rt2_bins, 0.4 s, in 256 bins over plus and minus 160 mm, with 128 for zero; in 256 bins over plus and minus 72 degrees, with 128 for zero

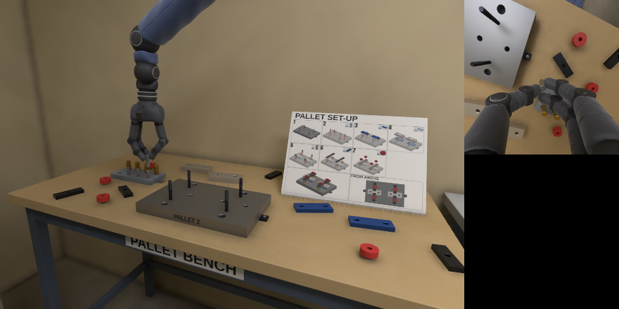R 697 -173 989, -2 4 -100, -1 100 4, 0, tips 0 -12 176, 15 13 178, -15 5 175. Base. Camera -187 -543 1239, 96 10 -26, 10 -99 1

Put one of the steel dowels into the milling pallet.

0 91 74 120 130 129 127 255 128 128 128 128 128 128 128 128 128 128 128 128
